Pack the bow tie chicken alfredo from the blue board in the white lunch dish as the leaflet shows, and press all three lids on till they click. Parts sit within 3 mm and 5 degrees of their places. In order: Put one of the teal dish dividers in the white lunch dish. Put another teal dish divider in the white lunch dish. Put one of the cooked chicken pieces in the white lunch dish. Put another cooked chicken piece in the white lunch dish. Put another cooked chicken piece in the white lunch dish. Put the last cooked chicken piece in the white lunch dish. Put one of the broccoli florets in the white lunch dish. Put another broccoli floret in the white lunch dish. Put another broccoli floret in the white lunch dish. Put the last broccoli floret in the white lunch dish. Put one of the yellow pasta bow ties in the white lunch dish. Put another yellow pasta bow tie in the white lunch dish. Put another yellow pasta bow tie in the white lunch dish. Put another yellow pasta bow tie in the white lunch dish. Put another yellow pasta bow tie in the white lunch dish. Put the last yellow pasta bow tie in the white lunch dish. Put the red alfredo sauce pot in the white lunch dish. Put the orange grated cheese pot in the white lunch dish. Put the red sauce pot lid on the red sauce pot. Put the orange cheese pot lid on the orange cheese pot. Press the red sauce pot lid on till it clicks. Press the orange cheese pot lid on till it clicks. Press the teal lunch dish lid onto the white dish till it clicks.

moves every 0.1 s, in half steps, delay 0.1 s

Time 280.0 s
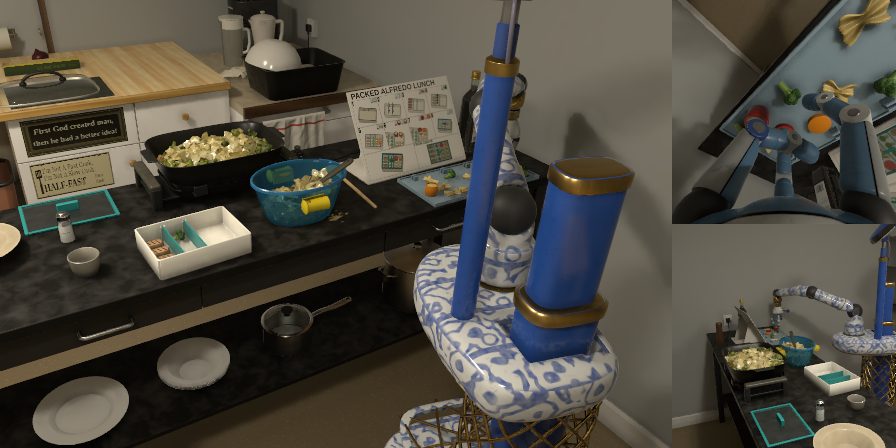C530 R640697695500600500429500570046t500528602i528516646m472516647e603628623

hold
hold
hold
R498526496500494500500
R498550494500490500500
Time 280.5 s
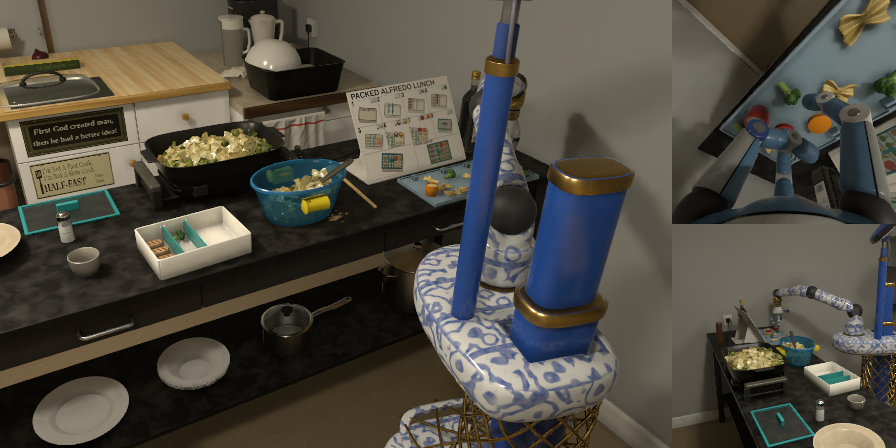C530 R640699695500600500427500569046t500528602i528516646m472516647e603628623

R498554494
R500542496500498500500
R500530498
R500520500
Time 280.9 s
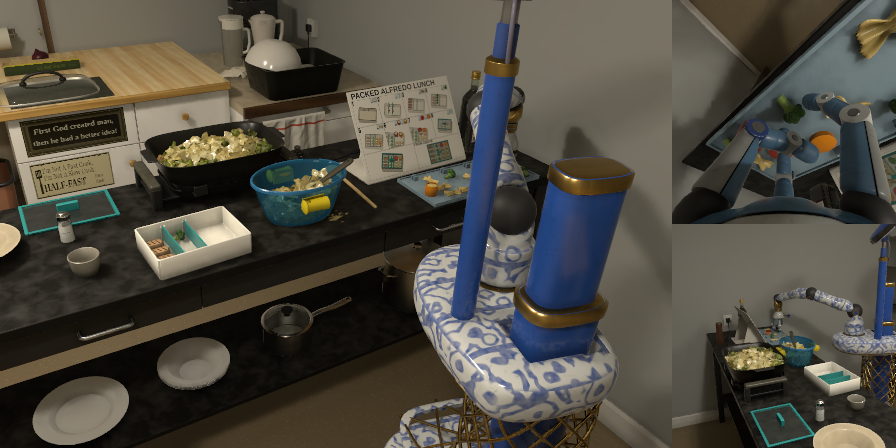C530 R640709694500600500425500566046t500528602i528516646m472516647e602631624

R500510500
hold
hold
hold
hold
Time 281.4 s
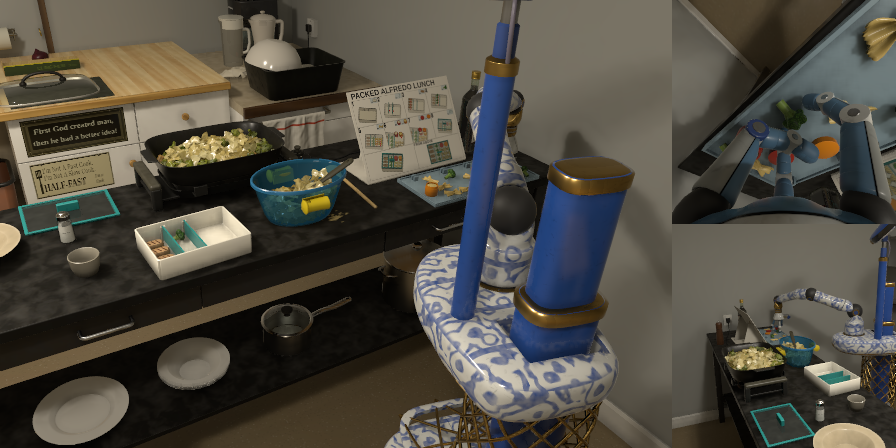C530 R640710694500600500425500567046t500528602i528516646m472516647e602631624

Ri497499501m503499501
hold
Ri497498501m503499501
Ri497498501m504498500
Ri497498501m504497500
